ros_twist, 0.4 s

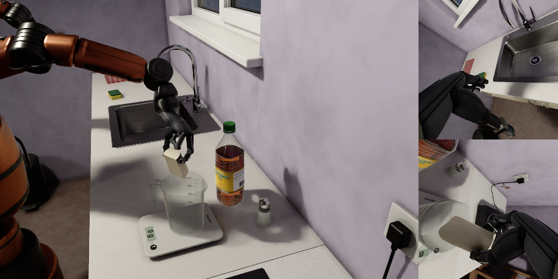R 88 -812 255, -42 17 -89, -15 -98 -11, 39, tips 13 12 105, 21 64 105, 4 64 105, -8 36 47. L 458 -89 370, 0 0 -100, -100 0 0, 81, tips 13 10 103, 18 -89 104, 3 -89 105, -11 -90 102. Camera -554 -1180 681, 82 34 -46, 37 -93 -4

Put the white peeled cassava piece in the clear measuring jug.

right_twist: {linear: {x: 0.002, y: -0.001, z: -0.037}, angular: {x: 0.01, y: 0.02, z: 0.00}}
right_gripper: {position: 0.024}
right_thumb: {thumb_x: 0.000, thumb_y: 0.000, thumb_z: 0.000}
right_index: {index_x: 0.000, index_y: 0.000, index_z: 0.000}
right_middle: {middle_x: 0.000, middle_y: 0.000, middle_z: 0.000}
right_ring: {ring_x: 0.000, ring_y: 0.000, ring_z: 0.000}
left_twist: {linear: {x: 0.000, y: 0.000, z: 0.000}, angular: {x: 0.00, y: 0.00, z: 0.00}}
left_gripper: {position: 0.081}
left_thumb: {thumb_x: 0.000, thumb_y: 0.000, thumb_z: 0.000}
left_index: {index_x: 0.000, index_y: 0.000, index_z: 0.000}
left_middle: {middle_x: 0.000, middle_y: 0.000, middle_z: 0.000}
left_ring: {ring_x: 0.000, ring_y: 0.000, ring_z: 0.000}
